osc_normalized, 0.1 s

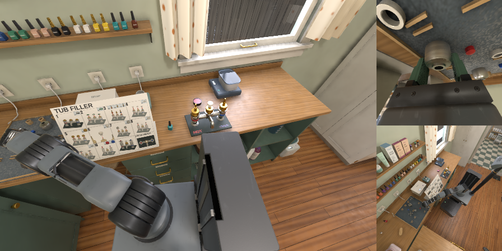R 607 -367 45, -2 -34 -94, 100 -6 0, 52. Base. Head -95 52. Camera -66 91 739, -5 -61 -79, -100 9 0

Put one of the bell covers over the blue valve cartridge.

[-0.006, 0.007, 0.092, 0.000, 0.000, 0.000, 0.11, 0.000, 0.000, 0.000, 0.000, 0.000]
